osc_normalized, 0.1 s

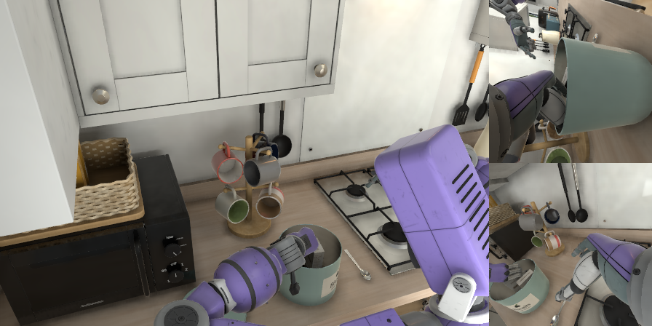R 515 -155 220, -15 72 -68, 98 20 -1, 59, tips 15 -4 124, 15 98 126, 6 43 74, -10 40 66. L 497 124 108, 70 7 -71, -17 98 -8, 24, tips 15 -20 124, 15 -74 125, 7 -43 69, -10 -41 61. Camera -214 497 877, 81 -27 -53, -32 -95 0

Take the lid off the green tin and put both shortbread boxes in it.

[0.000, 0.000, 0.000, 0.000, 0.000, 0.000, -0.23, 0.000, 0.000, 0.000, 0.000, 0.000, 0.000, 0.000, 0.000, 0.000, 0.000, 0.000, 0.000, 0.000, -0.003, 0.005, 0.000, 0.000, 0.000, 0.49, 0.000, 0.000, 0.000, 0.000, 0.000, 0.000, 0.000, -0.001, 0.011, 0.000, 0.000, 0.008]
